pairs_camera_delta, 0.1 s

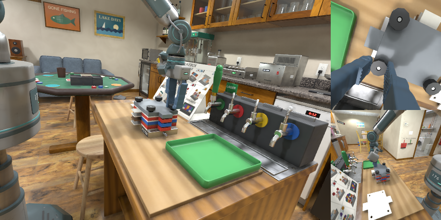R 22 -21 657, -10 95 31, -56 -31 77, 28. Camera 295, 10 -95 -30

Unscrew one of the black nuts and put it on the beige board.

position x=-5 y=+1 z=-7 rotation rx=+2.4 ry=-28.4 rz=-9.2 grip=-28
